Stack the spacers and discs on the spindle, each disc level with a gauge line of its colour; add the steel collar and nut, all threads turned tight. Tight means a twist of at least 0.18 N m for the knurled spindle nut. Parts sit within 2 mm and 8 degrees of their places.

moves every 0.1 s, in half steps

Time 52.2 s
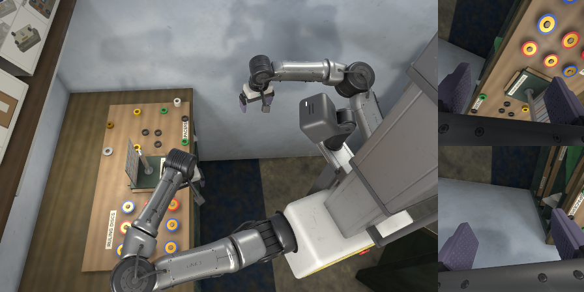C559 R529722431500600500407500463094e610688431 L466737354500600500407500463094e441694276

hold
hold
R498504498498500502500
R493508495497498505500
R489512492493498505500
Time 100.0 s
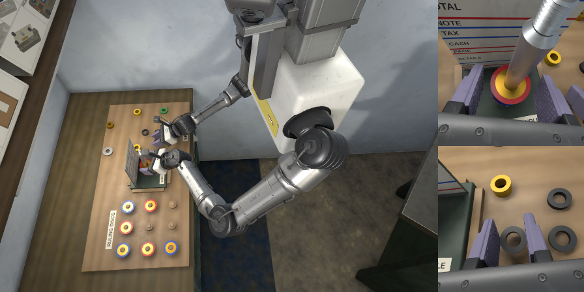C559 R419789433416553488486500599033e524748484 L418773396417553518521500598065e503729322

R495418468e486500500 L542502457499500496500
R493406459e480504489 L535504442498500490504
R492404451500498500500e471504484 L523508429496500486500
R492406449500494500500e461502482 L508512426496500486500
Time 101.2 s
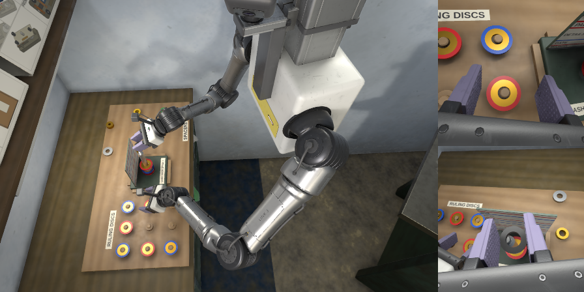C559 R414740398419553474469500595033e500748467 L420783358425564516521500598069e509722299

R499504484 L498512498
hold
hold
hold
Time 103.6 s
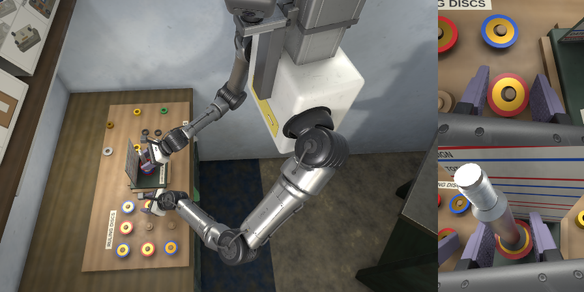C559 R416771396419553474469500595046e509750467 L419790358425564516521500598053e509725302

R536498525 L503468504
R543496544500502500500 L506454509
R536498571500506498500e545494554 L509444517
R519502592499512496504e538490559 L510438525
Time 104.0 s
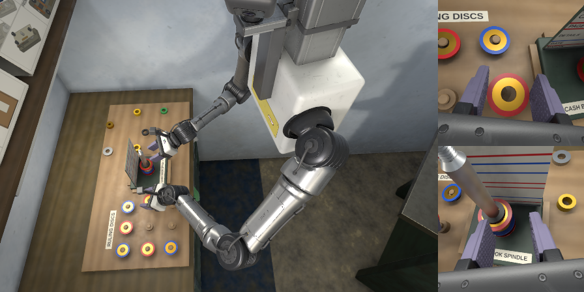C559 R424771408419554477472500596046e517750475 L421780361425564516521500598053e508721298

R496506602501516496500e523488555 L511436531
R478508601501516496500e508488547 L509436533
R467508596501518496500 L508436535500500500490
R461510597501520496500 L506436538
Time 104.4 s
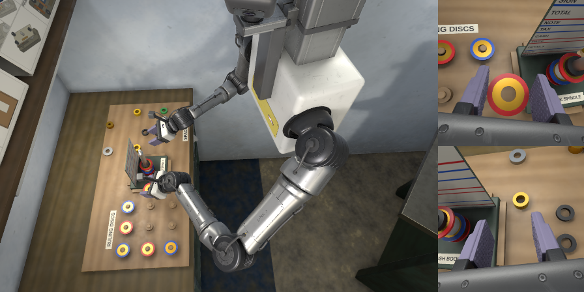C559 R419773429419557487485500599050e519747486 L423766368425564516521500598053e506718296

R456512594501522496500 L504440540
R452512593501522494500e481492519 L500442540
R450514591501522494500 L497440543
R447514589501522494500 L493442546500500500504
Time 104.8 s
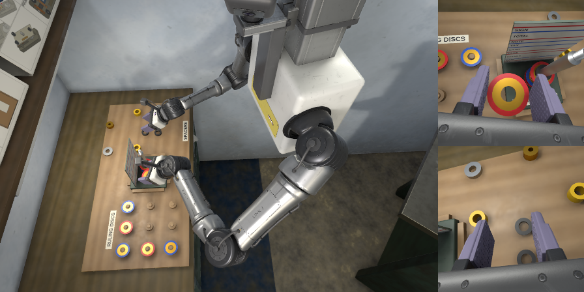C559 R409776449420560501501500600050e515745492 L423753377425564516521500598053e500715299

R447514587499522494500 L488446549
R445516588499520496500e467492509 L482452550
R447518585499518496500e465490508 L474458553
R448520581499516496500e461488508 L470466553
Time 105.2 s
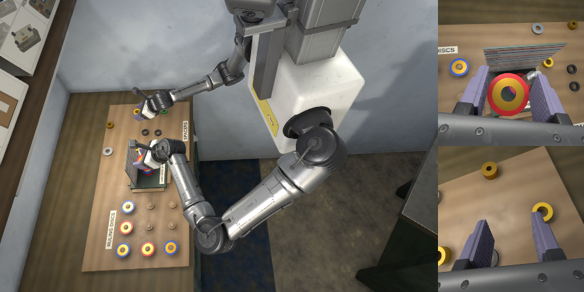C559 R398779465423563510513500599050e508743495 L420744386425564516521500598053e492712307

R451520573499514496500e461488506 L470476551
R461522557502510498500e466490503 L475490545
R474522539e476494502 L483500531
R485518523e486498500 L491504520
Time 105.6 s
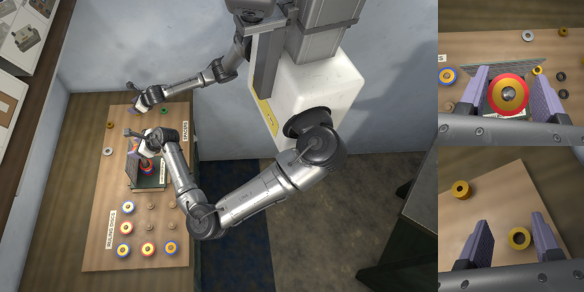C559 R389784478425564516521500598050e501740496 L414742396425564516520500598053e487710316

R495510509500500498500 L498504511
hold
hold
hold
R500504500 L500510500
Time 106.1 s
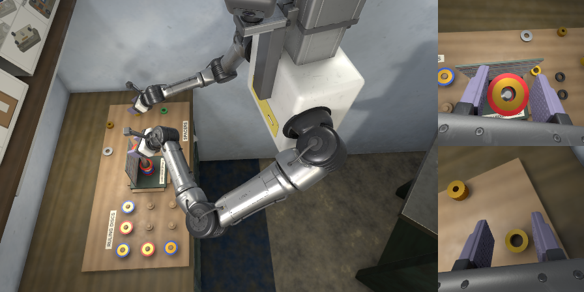C559 R389785479425565516521500598050e500740496 L414742397425564516521500598053e486711317

R500510500 L502520500
R500514502 L502528502
R503518504 L500532500
R502520502 L500538500
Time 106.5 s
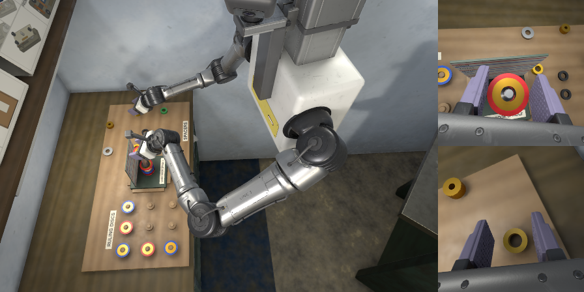C559 R389787479425565516521500598050e500741495 L414747397425564516520500598053e488713318

R500522500 L500542500
R500520500 L500558500
R500518500 L500570500
R500514500 L500570500
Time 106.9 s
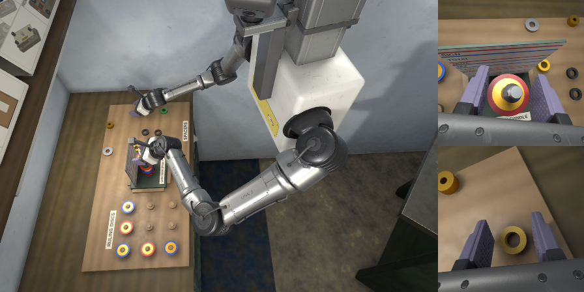C559 R389792480425565516521500598050e500741494 L414759397425564516520500598053e490717321

R498508500498500500479 L500564500
R498504500 L500548500
L500532500500500500512
L500514500
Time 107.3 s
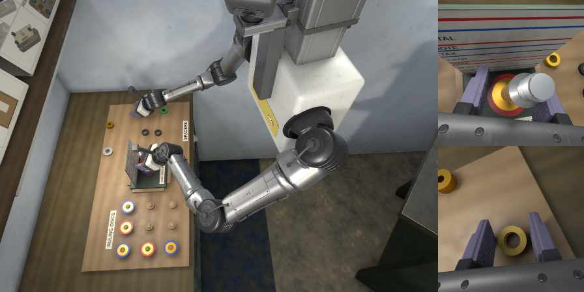C559 R389793480425565516521500598040e499741493 L414770397425564516521500598053e493721324

hold
hold
R502498500 L502500500
R502488500500500500493 L510498496
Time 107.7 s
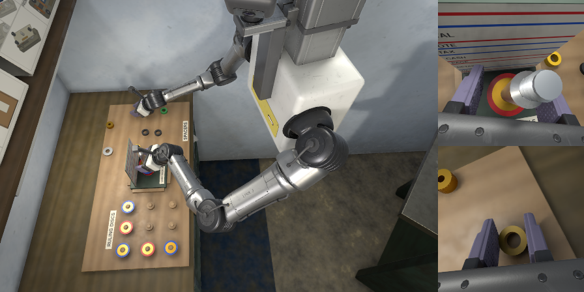C559 R389793479425565516521500598034e500741493 L414771397425564516521500598065e493721324

R502474498500500500504 L521498491
R503458483e509500503 L535500476
R510446464 L546502458e535512450
R519440440 L553502439e542510435
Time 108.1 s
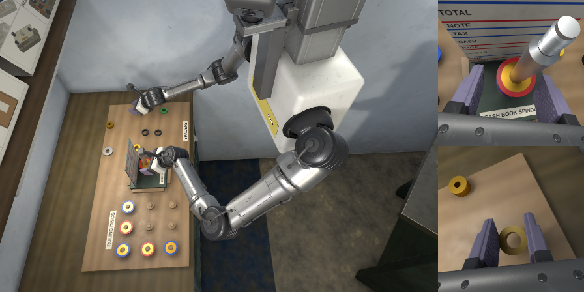C559 R390786477425565515521500598034e501741494 L419770394425564516521500598065e498723317

R522440424 L553504427500500500504e547504424
R523438415 L548506417e548496421
R522440411 L543508414e549490423
R524444411500496500500 L539510413e551488427
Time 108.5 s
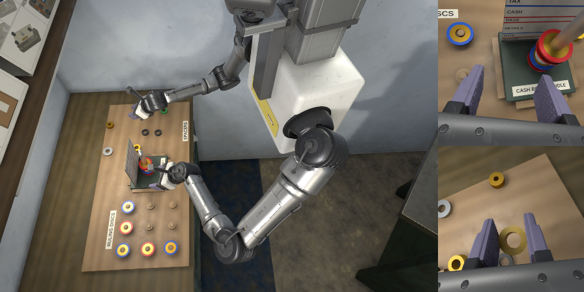C559 R395773461425565516521500598034e503744488 L430771378425564516520500598065e508723300

R526446411500490500500 L537510413
R526446409500484500500 L530510412500498498500
R524444407500476502500 L526512409500496500500
R524448407500472500500e487502482 L522514407500494500500
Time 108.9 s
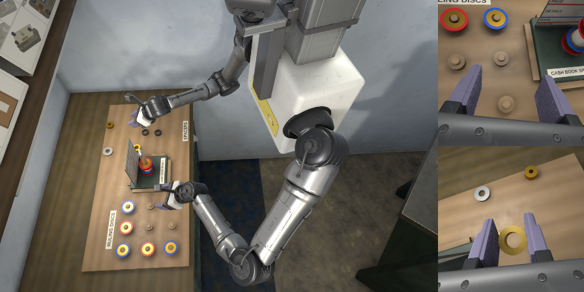C559 R401760439424564507509500600034e501746482 L438774356425564515519500598069e519719286

R528450406500470500500e484502478 L524514407500494500500
R527448404500468500500e478500477 L520516408500496500500
R527450404500468500500e474498476 L515518406500496500500
R525450405500470500500e471498468 L511520405500494500500
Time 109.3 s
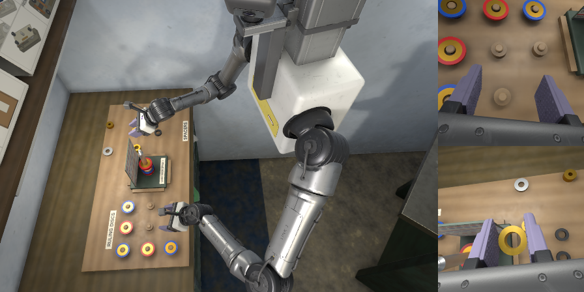C559 R407748418424564490486500599034e497746477 L443777336424564512516500599069e529714276

R527456404500472500500e472498462 L508520408500494500500
R525464413500478500500e477498457 L505522418
R521474426500486500500 L504524435500498500500
R516488447498492500500 L502524459
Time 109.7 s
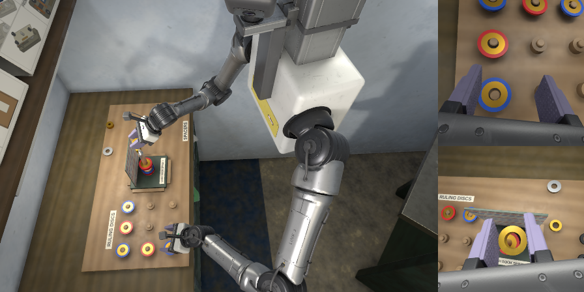C559 R412741400427564478471500596034e492745468 L444782319424564510513500599069e535711272

R511498466 L500520478
R506502485 L498512490
hold
R498500500 L500500500
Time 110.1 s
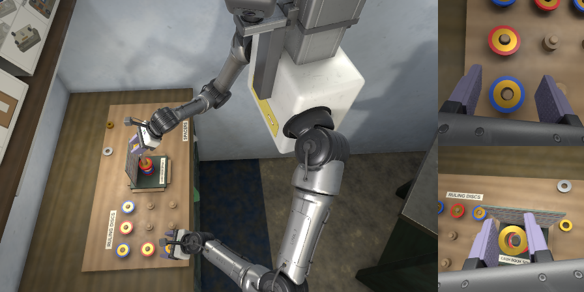C559 R414740395427564476469500595034e492746466 L444785315424564510513500599069e536711272

hold
hold
hold
R500510500 L498502500
R502522500 L498506500
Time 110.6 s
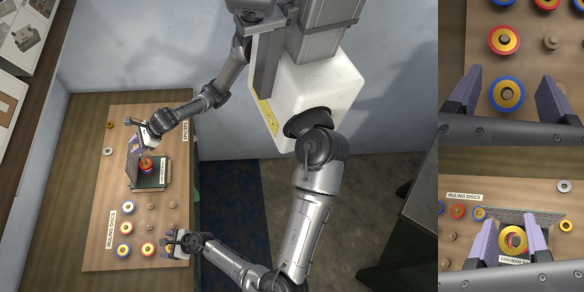C559 R414741395427564476469500595034e492746466 L444785316424564510512500599069e536711272

R502530500 L498510500
R500532500 L500512500
R500536500e514506502 L500514500
R500540500e516506501 L500516500
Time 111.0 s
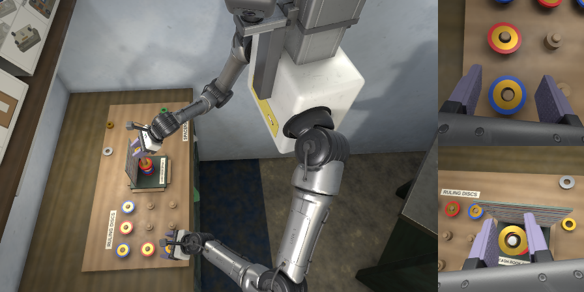C559 R414748395427564476469500595034e495746467 L444787315424564510513500599069e536713273

R502558500e519506505 L500518500
R500570500500500500500e521506505 L500516500
R500570500e521506503 L500510500
R500564500e516504501 L500506500500500500479
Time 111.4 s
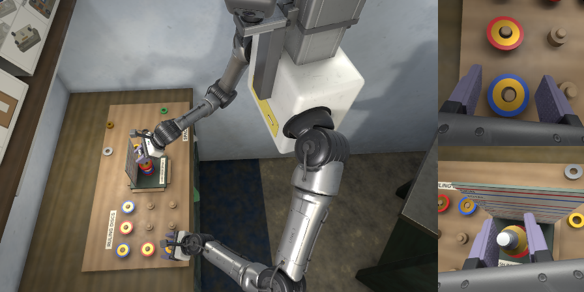C559 R414761395427564476469500595034e499748468 L444791316424564510513500599069e536715275

R500548500e512502500
R500530500500500500512
R500514500
hold
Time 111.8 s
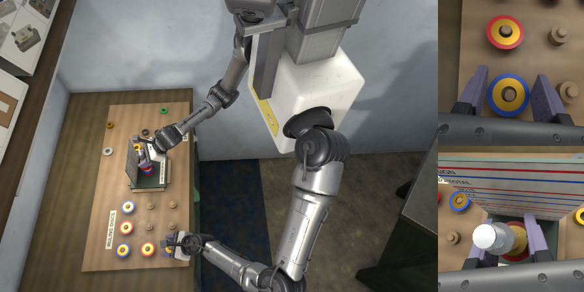C559 R414769395427564476469500595034e501748468 L444791316424564510513500599055e536715275

hold
R502500500 L500498500
R511498504 L500488500500500500492
R522496511 L498474502
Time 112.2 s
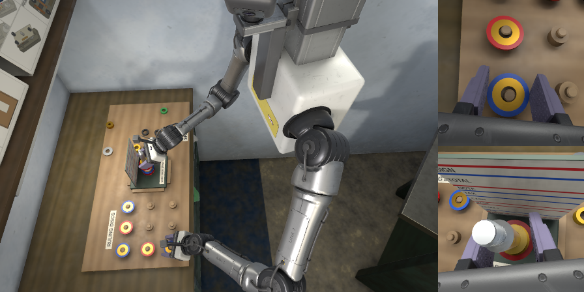C559 R415769396427564476469500595046e501748468 L444790316424564510513500599053e536715274

R538498522 L495458517
R548498537500502500500 L487448534
R554500560500510500500e560504545 L477440558500502500500
R549504579500516500504e568500546 L472440577500504500500
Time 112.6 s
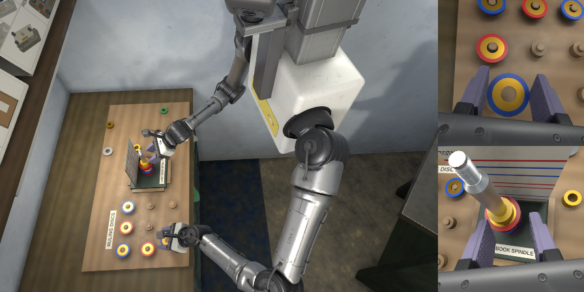C559 R424768403426564479472500596046e510749476 L441780323424564510513500599053e532711273

R537508591500522500500e566496548 L469442586500506500500
R524512599500526500500e558492543 L468444588500506500500
R512514601500528500500e551492538 L466446589500506500500
R506514600500530500500e544490532 L468448588500506500500
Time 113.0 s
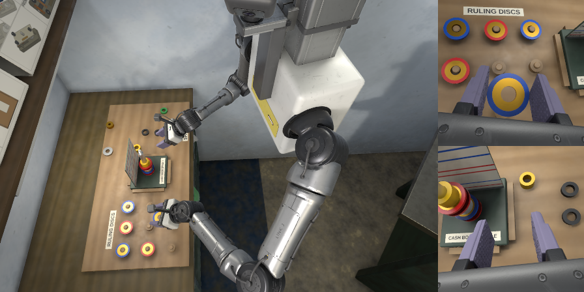C559 R430770424424564492490501599050e523747486 L434767341425564513517500599053e520710278

R500516601502532500500e538490524 L468450588500506500500
R496518602502534500500e531492517 L468450588
R490520601500534500500e525494514 L466450591500504500500
R486520600500532500500e516496512 L468450590
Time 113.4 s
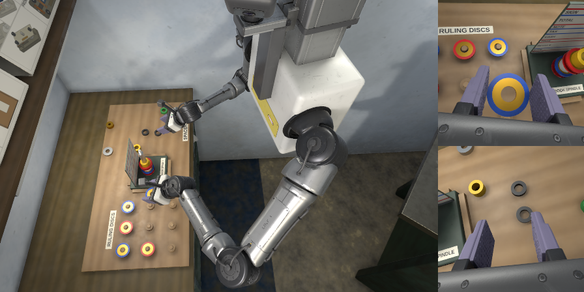C559 R429774446424564511514500599050e530746490 L427757360425564516520500598053e506709287

R484522600500532500500 L466452589
R483522598500530500500 L466454591
R481524598502528500500 L466454593
R479526595502524500500 L466458591
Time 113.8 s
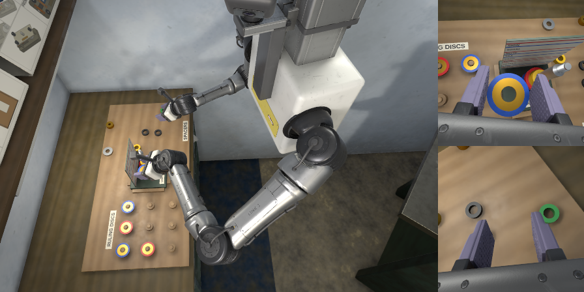C559 R426779467429565527535500594050e531744493 L420747380425565516521500598053e493708301

R480526580500520500500e493496507 L471468582
R484526565500514500500e495498505 L475476569
R491526542 L484488549
R494520523500502500500 L489498532
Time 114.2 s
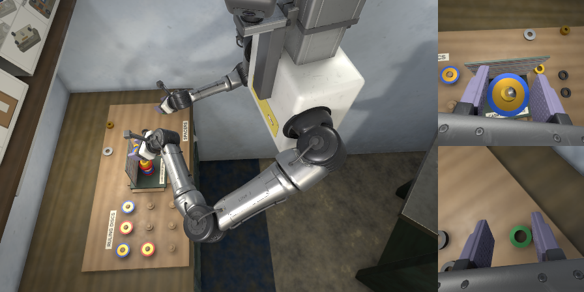C559 R422785482432564534545500589050e529744495 L414741395425565516521500598053e485707314

R497510509 L494502515
hold
L500500500
R500500500
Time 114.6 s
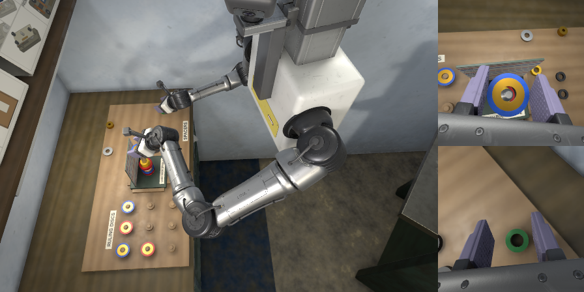C559 R422786483432565535545500589050e529744495 L414742397425564516521500598053e484707316

R500502500 L500502500
R500506502 L500512500
R502510502 L502524500
R502514502 L502532502
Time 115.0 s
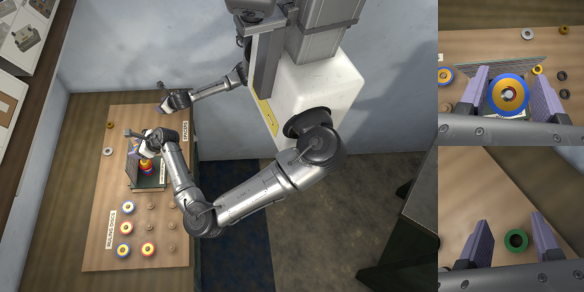C559 R422788483432564535545500589050e529744495 L414745397425564516521500598053e485708317

R502520502 L502536502
R500522500 L500542500
R500522500 L500550500
R500518500 L500560500
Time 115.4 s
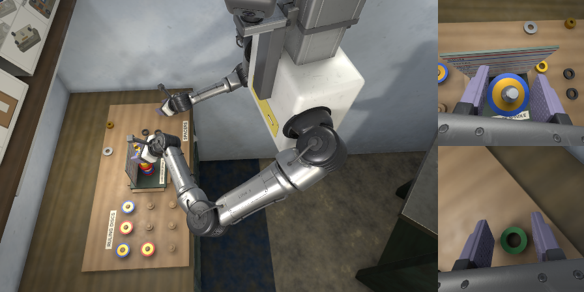C559 R422792483432565535545500589050e529744494 L414755397425564516521500598053e487712319

R500512500500500500479 L500566500
L500556500
R500502500 L500538500500500500512
L500518500
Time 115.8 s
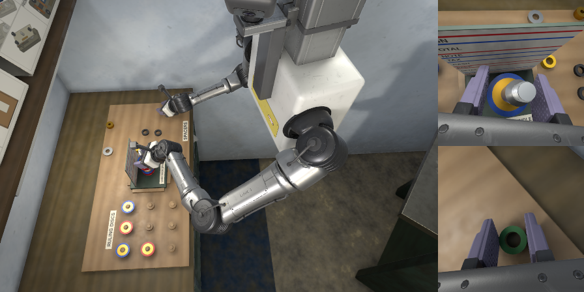C559 R422793483432565535545500589034e528744494 L414766397425564516521500598053e489717322

hold
hold
hold
R500500500500500500493
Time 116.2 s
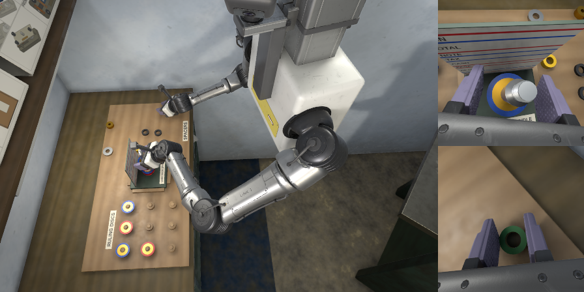C559 R422793483432565535545500589034e528744494 L414766397425564516521500598065e490717322

R500498500500500500504 L502500498
R500488500 L508500497
R500474498 L515498495
R499458482500496500500 L527498490
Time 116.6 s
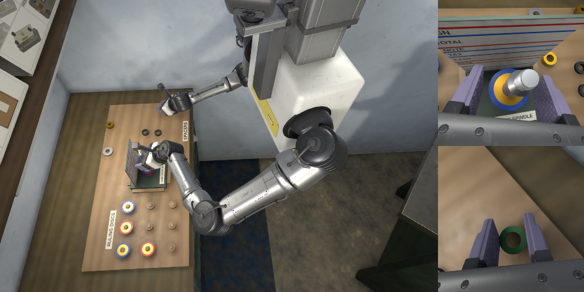C559 R422790483432565534545500589034e529744495 L416765396425564516521500598065e490717321

R496446462500492500500e500500500 L535498478
R494440436500488500500 L536500462
R491438418500482500500 L530502447500500500504
R489438409500476500500 L513506439
